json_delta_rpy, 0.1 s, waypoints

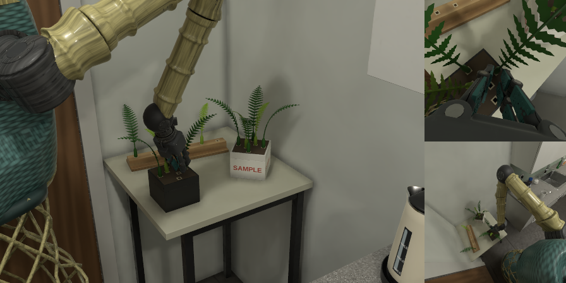R 564 -131 135, 46 12 -88, 21 -98 -2, 18. Base. Camera -433 -1130 893, 68 59 -44, 64 -76 -3

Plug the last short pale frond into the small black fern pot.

{"arm": {"position": {"x": -13.4, "y": -1.4, "z": 24.2}, "rotation": {"roll": 0.6, "pitch": -0.1, "yaw": 0.6}, "grip": 0.25}}
